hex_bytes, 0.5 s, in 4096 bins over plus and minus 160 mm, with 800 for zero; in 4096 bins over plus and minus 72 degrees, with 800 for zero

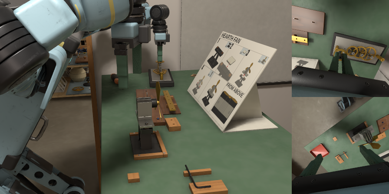R -38 185 655, 0 100 0, 21 0 98, 110. L 59 306 1370, 0 100 -1, -2 1 100, 11. Base. Camera 440, -1 34 94, 100 2 0

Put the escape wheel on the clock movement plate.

8008008008008008000007AF8F58B0800800800FFE800800800
